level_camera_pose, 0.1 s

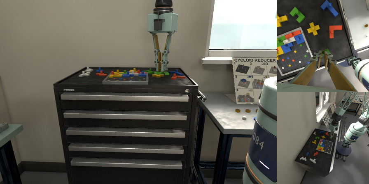R 112 152 872, 0 100 0, 86 0 -51, 11. Base. Camera 232, 0 31 95, 100 0 0
R528538468500600500586500449011 B500500500

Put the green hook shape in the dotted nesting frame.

R525537470500600500597500477000
